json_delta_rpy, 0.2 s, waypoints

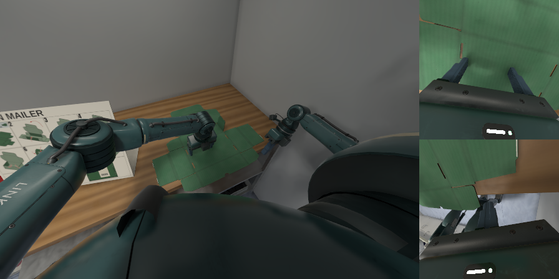R 366 -389 14, -5 43 -90, 11 -90 -43, 0. L 477 -120 16, 22 3 -98, 11 -99 0, 89. Base. Head -20 50. Camera 98 -25 546, 61 -22 -76, -34 -94 0

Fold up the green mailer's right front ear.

{"right": {"position": {"x": -2.1, "y": 17.8, "z": -28.0}, "rotation": {"roll": -0.2, "pitch": 0.3, "yaw": 0.0}}, "left": {"position": {"x": 0.9, "y": 0.6, "z": -14.8}, "rotation": {"roll": 0.3, "pitch": 1.1, "yaw": -0.1}, "grip": 0.82}, "base": {"forward": 0.0, "left": -0.5, "turn_left": 0.0}, "head": {"pan": 0.9, "tilt": -0.4}}
